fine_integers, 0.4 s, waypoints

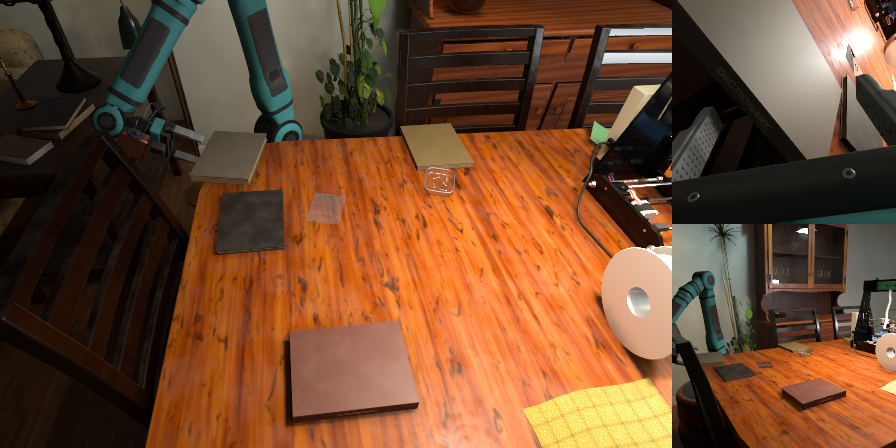R 387 -211 38, 15 92 -37, 42 28 86, 110. Camera 1381 57 680, -71 8 -69, 11 99 0
38703,-21082,3850,-6720,-24117,-16942,11000

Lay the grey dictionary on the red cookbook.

37364,-16992,4282,-140,-23885,-19442,11000
